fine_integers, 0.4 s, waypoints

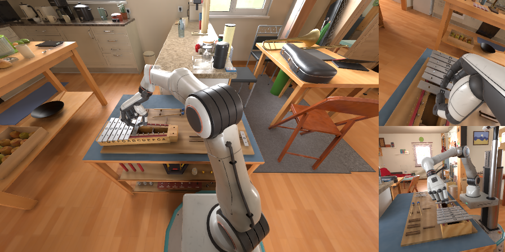R 481 445 832, -30 -4 -95, 4 100 -5, 6, tips 24 47 155, 25 84 157, 9 64 89, -14 61 79, -31 59 72. Base. Head 0 48. Camera 20 158 1348, 67 0 -74, 0 -100 0
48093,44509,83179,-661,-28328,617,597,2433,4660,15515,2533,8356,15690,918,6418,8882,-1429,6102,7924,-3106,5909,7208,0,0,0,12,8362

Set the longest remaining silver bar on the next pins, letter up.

47784,45127,82656,-711,-28341,434,0,2532,5360,15215,2633,7756,15389,920,6425,8881,-1499,6112,7924,-3043,5904,7219,-3,-8,1,30,8371
